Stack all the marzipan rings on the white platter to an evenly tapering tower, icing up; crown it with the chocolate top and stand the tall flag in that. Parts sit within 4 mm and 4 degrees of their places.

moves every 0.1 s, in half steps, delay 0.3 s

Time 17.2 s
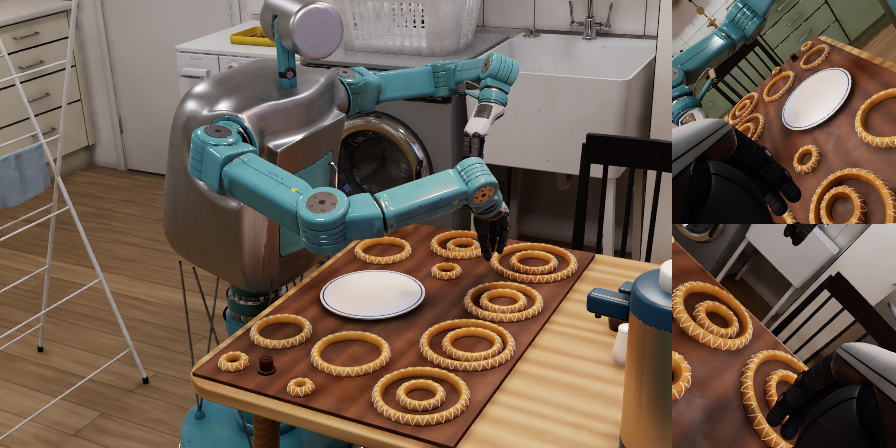C523 R568695674504600506551493586019t515529625i521564626m504563625e488657632 L569674740496600495544506590019t515470624i521436625m504436625e563646826

L501498496502502497500
L501498498501502498500
hold
L500500500
hold
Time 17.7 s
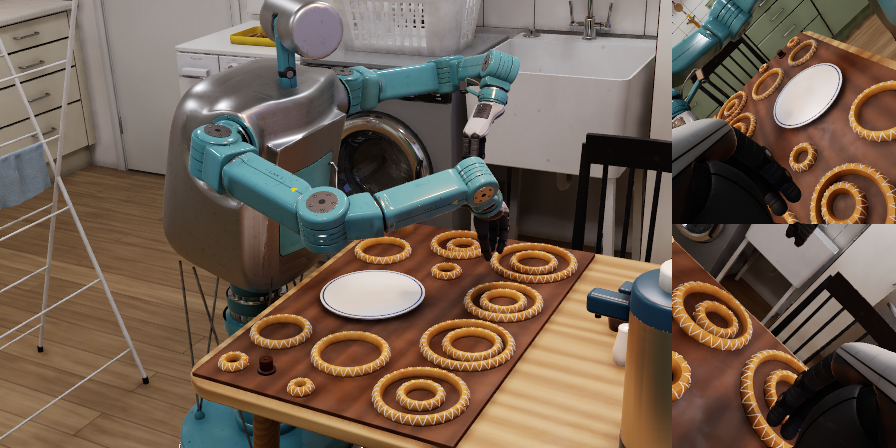C523 R568695674504600506551493586019t515529625i521564626m504563625e488657632 L570673739500600500548500588019t515470624i521436625m504436625e564644824

hold
R514506508 L517514491e506498489
R529514515 L535528477
R544526521500504500500 L555544464499504502500
R551532526500508500500 L568556454496508502500
R546536525500510500500 L573562450496508502500
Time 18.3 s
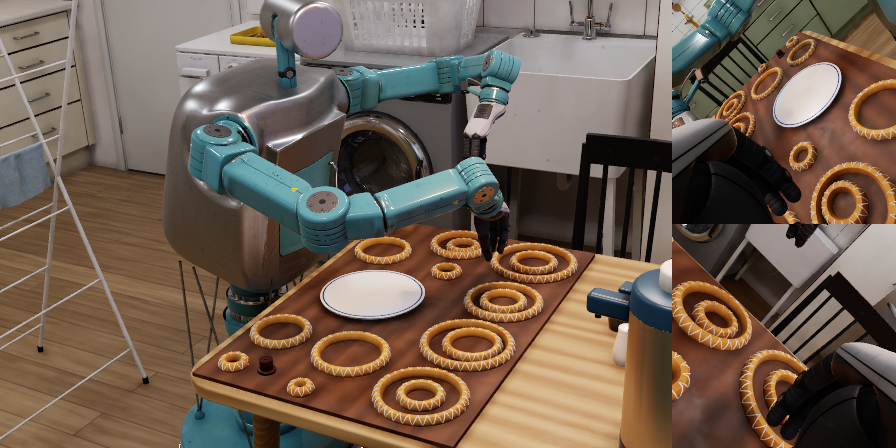C523 R570696675504600506551492586019t515529625i521564626m504563625e491658635 L572675737500600500548500588019t515470624i521436625m504436625e566644821

R540536520500510500500 L573564450496508502500
R526534512 L573564450496508502500
R515528507 L573566450496508499500e511520410
R508516503498502499500 L565564457496508499500
L556558462496506499500
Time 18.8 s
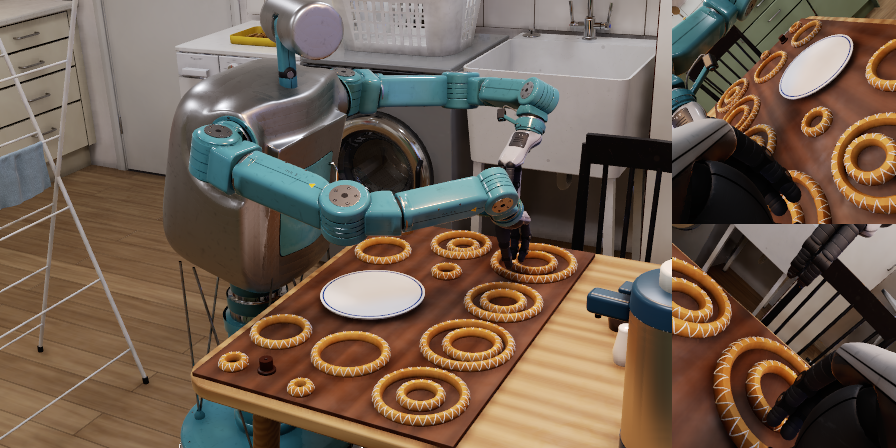C523 R581705681504600506557493582019t515529625i521564626m504563625e499660647 L591691725497600497554504584019t515470624i521436625m504436625e571652802

L539550472497504500500
L525538481
L513520492
hold
hold
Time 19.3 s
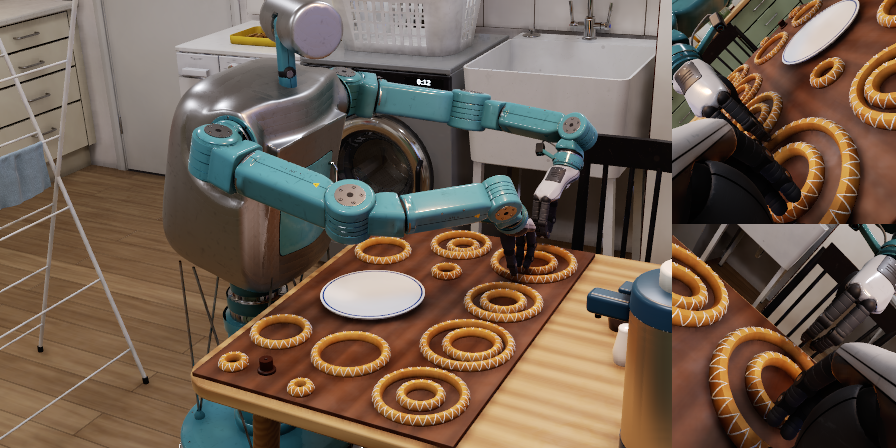C523 R583708682504600505558493581019t515529625i521564626m504563625e499660648 L605706715495600494559508581019t515470624i521436625m504436625e571656780

L500500500
R500502500 L500502500
R499512502 L502512501
R500522503 L500522503
R500526503502500501500 L500526503
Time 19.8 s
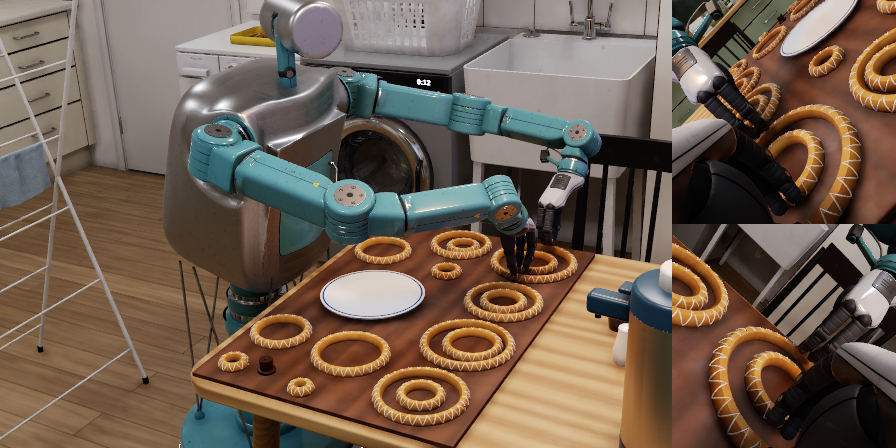C523 R583708682504600505558493581019t515529625i521564626m504563625e499660648 L606708715495600494558508581019t515470624i521436625m504436625e571656779

R500522503 L502522501
R500512500 L501512498
hold
L500504500
L500504500500502500500
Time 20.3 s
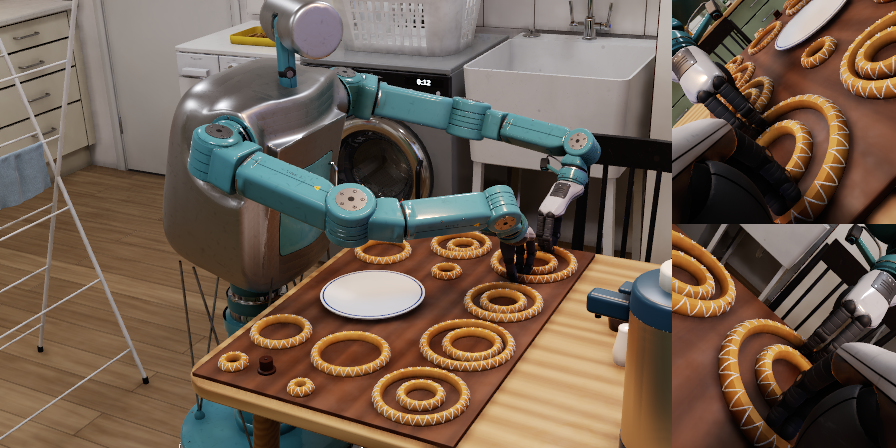C523 R583713682504600506558493581019t515530625i521564626m504563625e499663650 L606713715496600494558508581019t515470624i521436625m504436625e571659778

hold
L500504500500500500500
hold
Lt499501500
Rt500503500i500497500m500497500 Lt499497500i500502500m500503500
Rt500505500i500494500m500495500 Lt500495500i500505500m500505500
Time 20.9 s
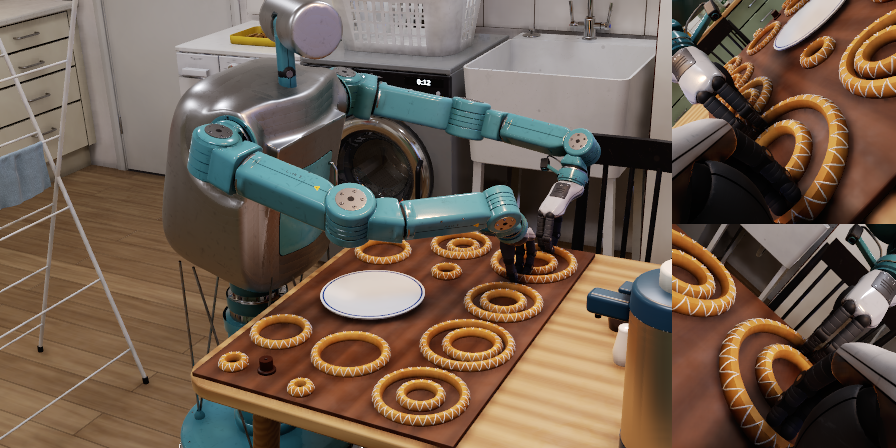C523 R583713682504600506558493581019t515530624i521564626m504563625e499663650 L606713715496600494559507580018t516470624i521436625m504436625e571659778

R502502501m500494500 L500502500m500505500
R502502501t500506500i500494500m500494500 Lt500494500i500505500m500501500
Rt500506500i500500499m500500499 Lt500494500i500505500
Rt500504499 Lt500494500i500505500m500499500
Rt500506497i500495498m500497498 Lt500493499i500500499
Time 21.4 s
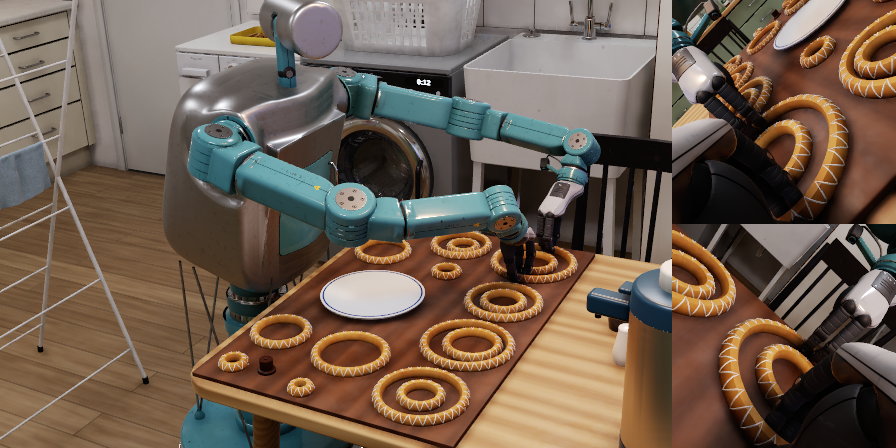C523 R583713683504600506558493581010t515533625i521559626m504559626e499663650 L606713715496600494559507580011t516467625i521441625m504439626e571659778

Rt500506497i500492498m500494498 Lt500495498i500503499m500502499
Rt500505498m500494499 Lt500491497i499506498m500504499
R500498500t500507498 L498500499t500493497
R500494497t501509498 L500494500
R500486497t501510497i499494498 L502488501i500506498
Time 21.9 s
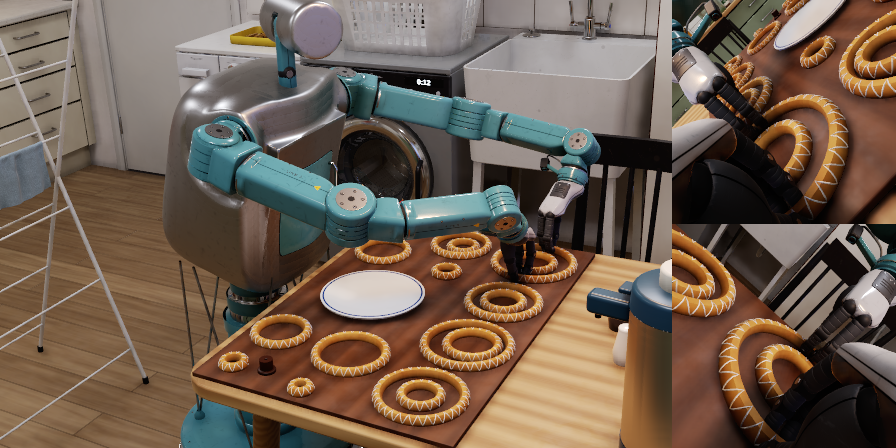C523 R583713683504600506558493581008t515535624i522557625m504558625e499663650 L606713715496600494559507580008t515463625i521442626m504439626e571659778

R497478498 L498480499t501493498
R482472494t501510497i499492498m500495498 L482472494t501492498i500507497m500503498
R460472487500498500500t501511496i499491497e467494445 L461470488
R433478476e443500424 L430478480500498500500e505498556
R409486471500498500500t501513496i499490496m501494497e424508415 L405486476500496500500
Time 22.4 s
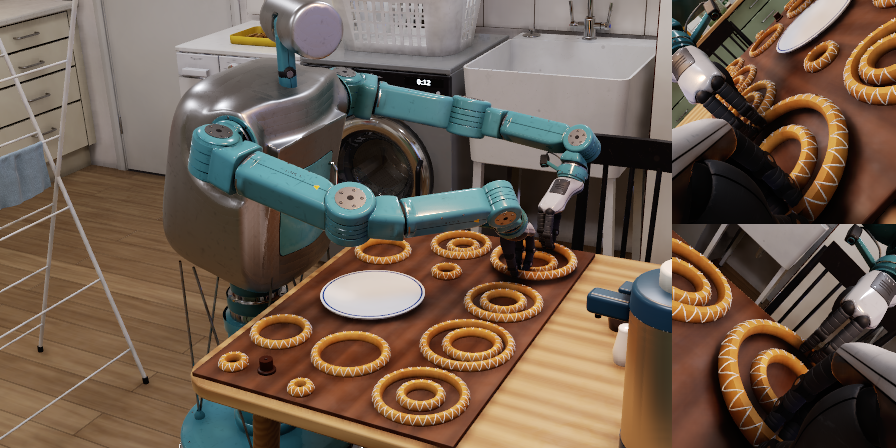C523 R581708682504600506558493581007t515536624i521557625m504558626e498662647 L605709715496600494559507580007t515463624i521443626m504440626e571658780

R397494467500496500500e413510419 L393492472
R395498466502496501500 L392496470499498502500
R395500466502496501500 L392500470500496503500
R397500467502496501500 L392500470500496503500
R395502466 L392502470499498502500
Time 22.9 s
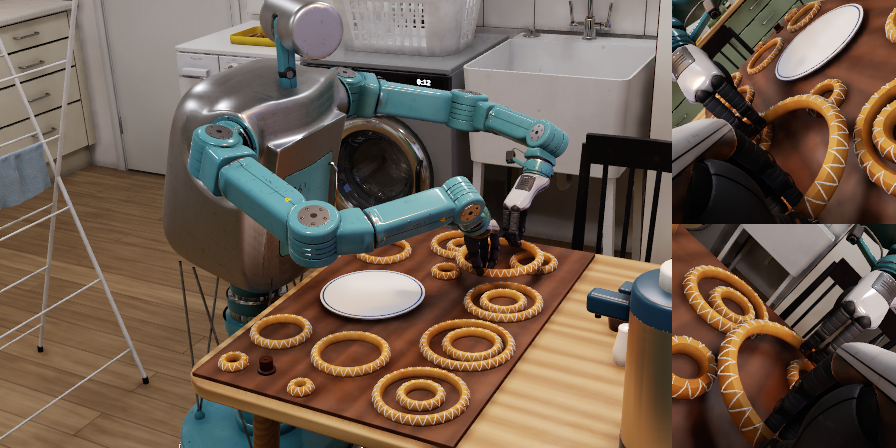C523 R558705674505600506555493583006t515536624i520557625m504557625e478663626 L581705707497600494557507582006t515462624i521442625m504440625e571658793

R395502466500496503500 L392502470499498502500e500500490
R397502467500496503500 L392504470499496502500t501492497i499508497m500504498e500498480
R397504467502496501500 L393504469e500500470
R395506466502496501500 L393504469500498500500
R398506465 L395504470500496500500
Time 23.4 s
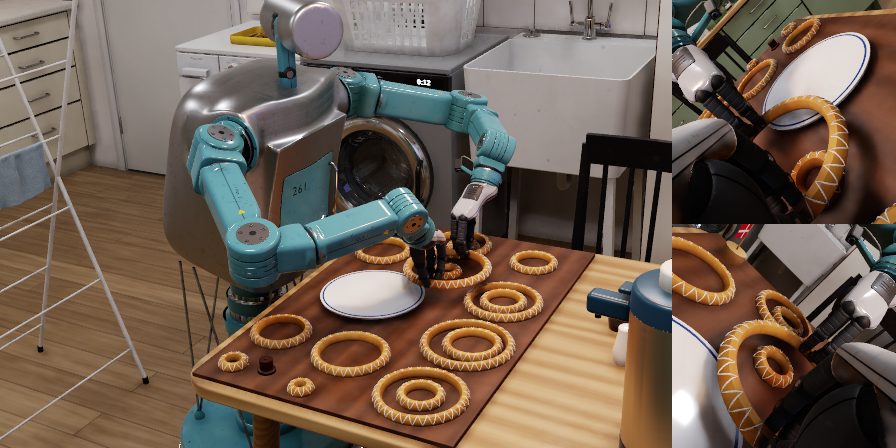C523 R531705665505600506553493584006t515536624i520557625m505557626e452663614 L553705699496600494554507584006t515462624i521442625m504439625e571659792

R404506467500496503500 L401504472
R413504472 L408506475
R431504478 L427504480499498502500t502490497i500509497
R451504482500498500500 L448504486
R474502491 L472502494
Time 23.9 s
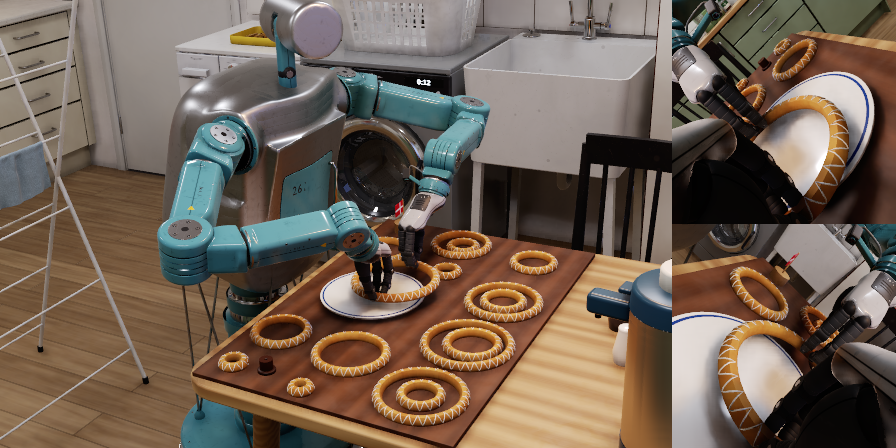C523 R505706656504600506551492586006t515536624i520557625m505557625e425657611 L526706691497600494552507585006t515462624i521442625m504440625e570661779

hold
hold
L500500500
R498500499 L500502500
R498504499 L500506500
R497510500 L499510502
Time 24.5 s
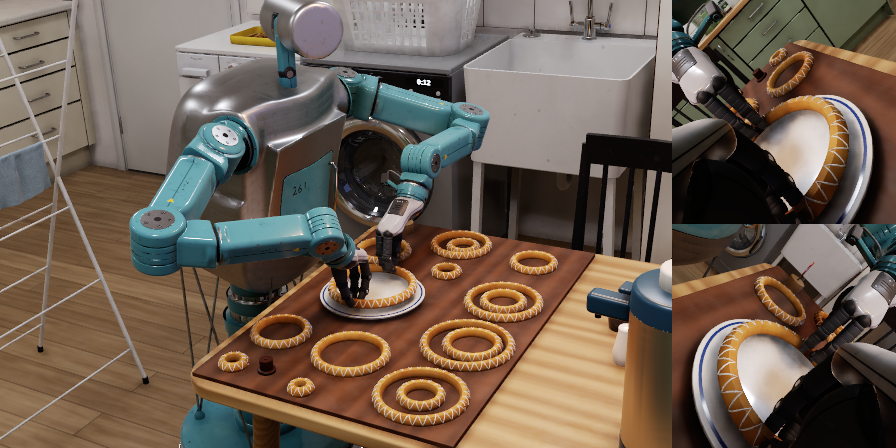C523 R499707654504600506550492586006t515536624i520557625m505557625e419654612 L519707689496600493552508585006t515462624i521442625m504440625e569662775

R498512499 L499512502
R500510500 L500510500
R500506500 Li499510497m501505499
hold
L500500500
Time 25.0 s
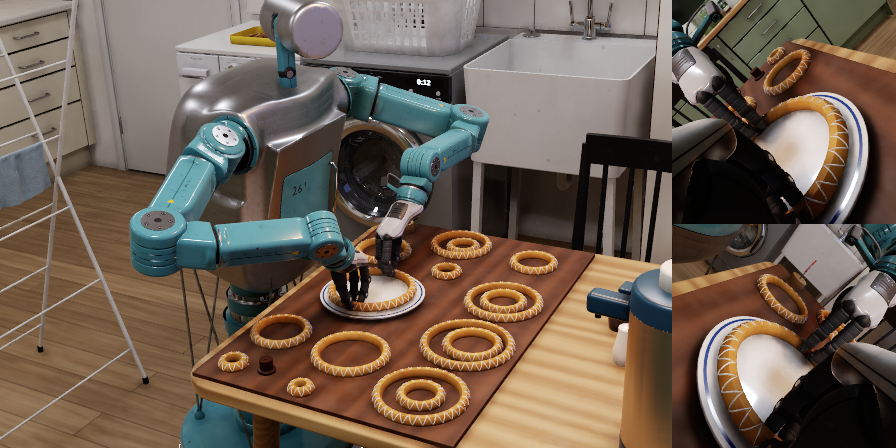C523 R498709654504600506550492586006t515536624i520557625m505557625e418655612 L519709689496600493552508585006t515462624i521442625m504440625e569664775

hold
Rt501510497i500493498m500495498 Lt501492497i499507497m500503498
Rt500503499i500498499m500498499 Lt500497499i500502499m500501499
R500498500t500499500i500501500m500501500 L500498500t500501500i500499500m500499500
Rt500499500i500501500m500501500 Lt500501500i500499500m500498500
R500494500t500498500i500502500m500502500 L500496500t500502500i500498500m500498500
R504480501t500498500i500502500m500503500 L504480501t500502500i500498500m500497500
R515464504t500498500i500503500m500503500 L515464504t500503500i500497500
R547466508e552506492 L546466510t500503500m500501500
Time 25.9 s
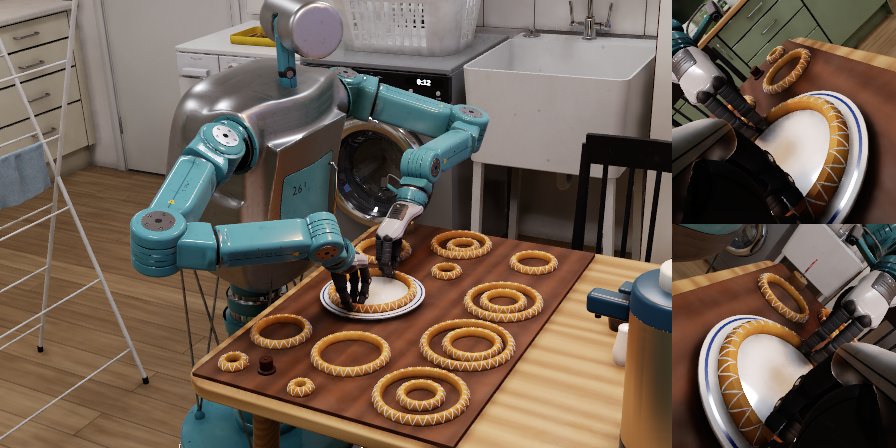C523 R498709654504600506550492586009t515534624i521558626m505559626e418655612 L519709689496600493552508585009t515464624i521441626m505439625e569664775

R582478515e586520490 L579478515
R601490519e605528494 L601490516502500501500
R603498520e608526504 L605496517
R603500520 L604500519
R604500522 L603502520
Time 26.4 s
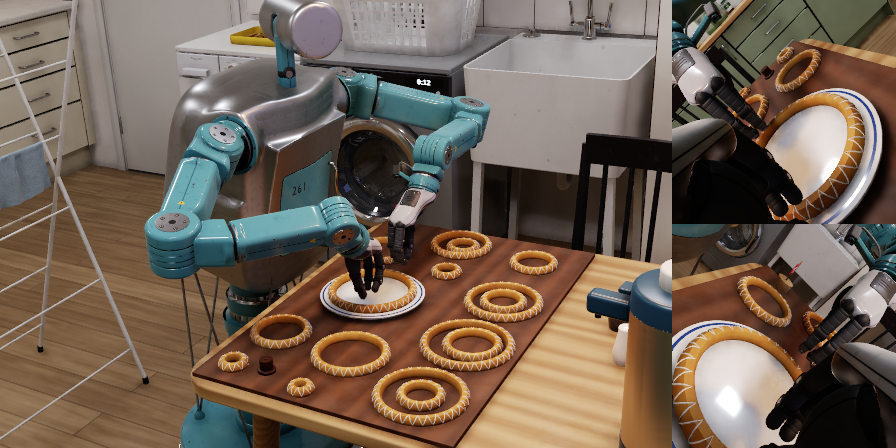C523 R511702656504600506550492586014t515532624i521561626m504562626e434658611 L531702691496600493552508585014t515467624i521438626m505438625e571658782

R605504520 L604504519
R604506519 L604506519
R604506519 L604506519
R605506520 L604506519e502494497
R605508520 L604508519
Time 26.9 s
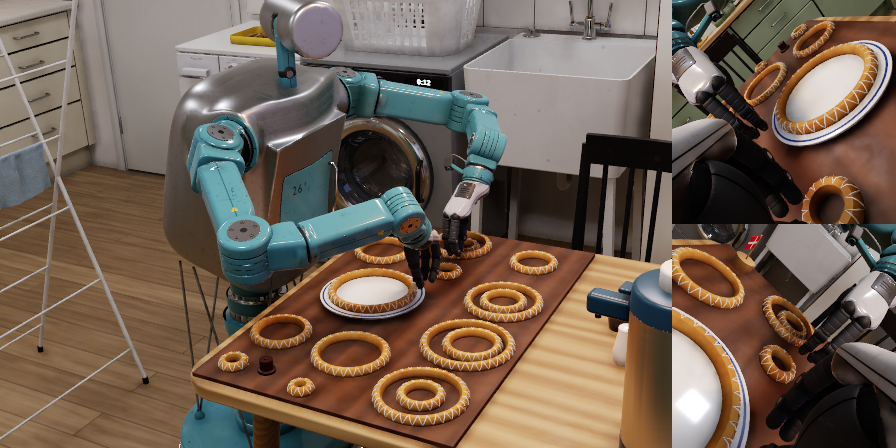C523 R539703662503600507550493586014t515532624i521562626m504562626e463662617 L559703697495600494552508585014t515468624i521438626m505439625e571658790

R604508519 L602508517
R595506517 L592506515
R583506516 L580506513
R564506511 L561506509
R547506508 L544504505
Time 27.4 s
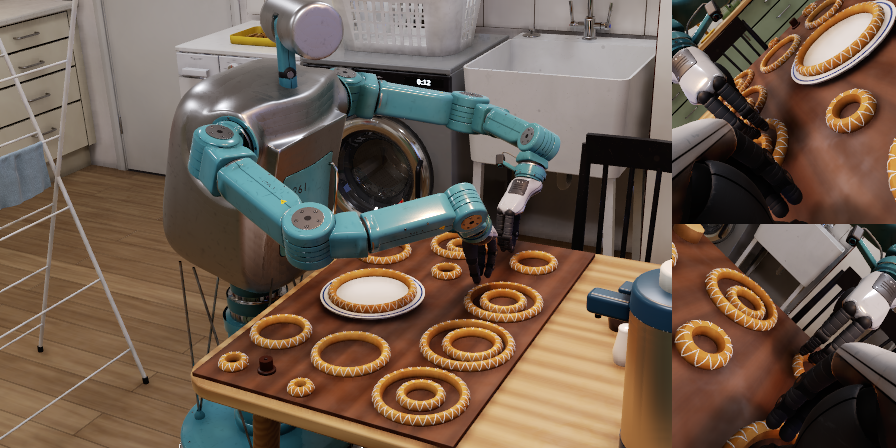C523 R566704668503600507550493586014t515532624i521562626m504562626e488662634 L587705702495600494552508585014t515468624i521438626m505439625e572658786

R525502504 L523500503
R509500502
hold
L500502500
hold
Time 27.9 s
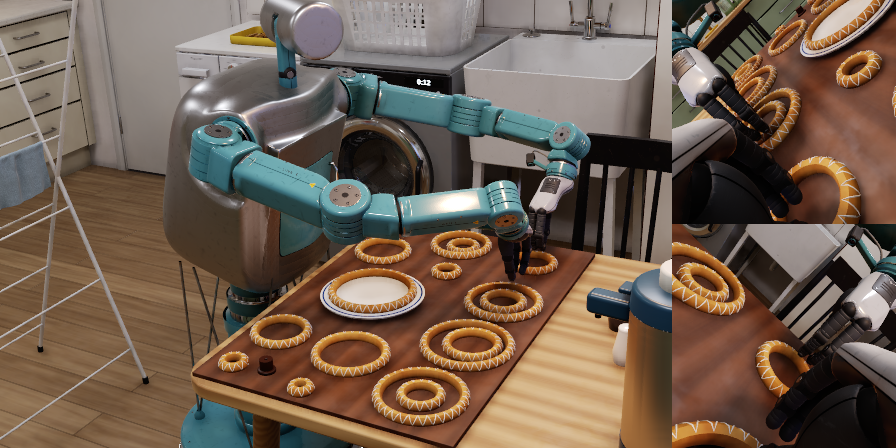C523 R579705671504600507550492586014t515532624i521562626m504562626e498659645 L599705704495600494552508585014t515468624i521438626m505439625e571657780

B500494500
B500484500
B500473499
B500462499
B500453499
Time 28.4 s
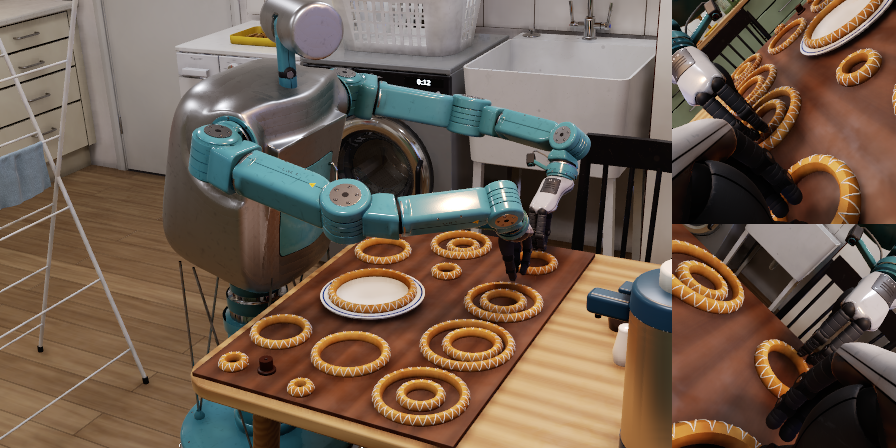C523 R579705670504600506550493586014t515532624i521562626m504562626e496659642 L598706703496600494552508585014t515468624i521438626m505439625e570657777

B501446500
B501441499
B500437499
B500435499
B500436499
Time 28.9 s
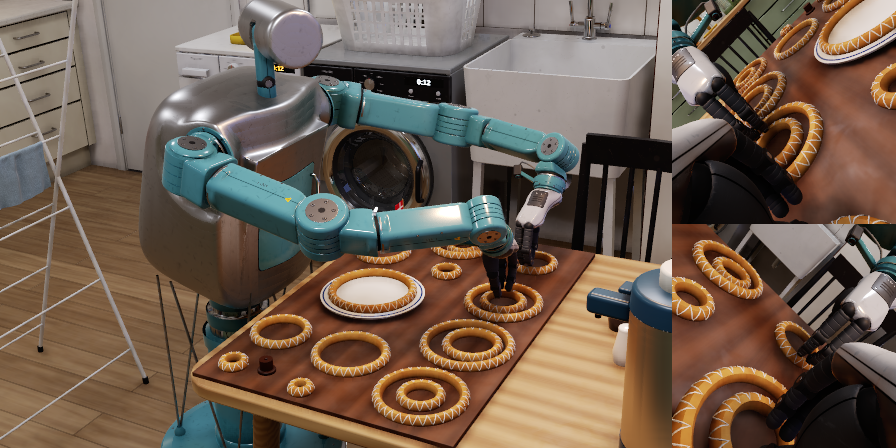C523 R566705648504600506550493586014t515532624i521562626m504562626e482659619 L585706681496600494552507585014t515468624i521438626m505439625e556657754

B500438499
B501443499
R500500500 B501449499
B500456500
B500465500
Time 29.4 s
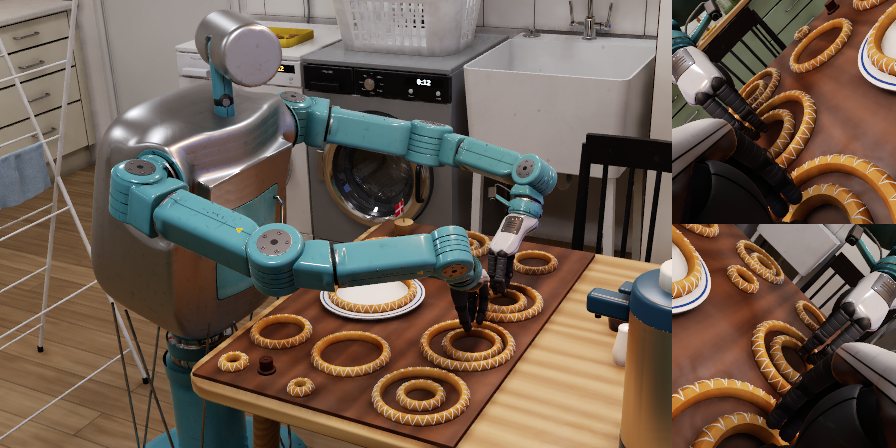C523 R547705617504600506551492586014t515532624i521562626m504562626e464659589 L567706650496600494552507585014t515468624i521438626m505439625e538657724

B500476500
B500487500
hold
hold
hold
